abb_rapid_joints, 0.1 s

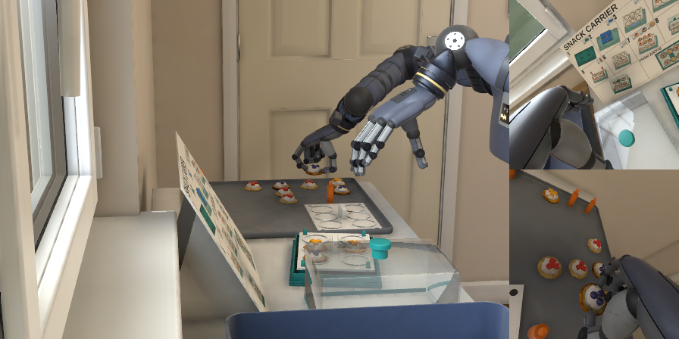R joints 64 80 -81 128 38 -81 95, 447 -389 843, 1 -1 -100, 77 -64 1, 24, tips 17 19 107, 17 74 108, 6 44 67, -10 40 60, -21 39 55. L joints 94 69 -72 111 74 -82 42, 534 320 1052, 0 0 -100, -100 0 0, 96, tips 15 12 123, 21 -106 124, 4 -106 125, -13 -107 122, -28 -104 102. Torso joints 627. Base. Camera 1061 1617 1411, -21 -94 -26, -98 22 0
T_ROB_R: MoveAbsJ [63.8,80.3,-80.5,127.7,38.2,-80.6,94.5], vmax, fine, tool0;
T_ROB_R: g_MoveTo 24.4;
T_ROB_R: Set_thumb [16.6,19.4,106.7];
T_ROB_R: Set_index [16.5,73.6,107.7];
T_ROB_R: Set_middle [6.3,43.9,66.8];
T_ROB_R: Set_ring [-9.6,40.1,60.0];
T_ROB_R: Set_little [-21.2,39.4,54.5];
T_ROB_L: MoveAbsJ [93.9,68.6,-72.5,111.2,74.2,-81.7,41.9], vmax, fine, tool0;
T_ROB_L: g_MoveTo 96.0;
T_ROB_L: Set_thumb [15.1,12.0,123.1];
T_ROB_L: Set_index [21.1,-105.7,124.2];
T_ROB_L: Set_middle [4.0,-106.2,125.3];
T_ROB_L: Set_ring [-12.5,-106.9,121.6];
T_ROB_L: Set_little [-28.1,-104.4,102.2];
Set_torso [626.6];
Set_base [0.0,0.0,0.0];

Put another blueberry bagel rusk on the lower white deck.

T_ROB_R: MoveAbsJ [68.4,74.4,-82.0,130.5,39.7,-86.3,95.0], vmax, fine, tool0;
T_ROB_R: g_MoveTo 21.2;
T_ROB_R: Set_thumb [16.6,21.3,105.7];
T_ROB_R: Set_index [16.8,71.0,106.7];
T_ROB_R: Set_middle [6.3,43.8,66.3];
T_ROB_R: Set_ring [-9.7,40.7,59.3];
T_ROB_R: Set_little [-21.1,39.8,53.9];
T_ROB_L: MoveAbsJ [93.8,68.7,-72.5,111.2,74.2,-81.6,41.9], vmax, fine, tool0;
Set_base [0.1,0.0,0.0];
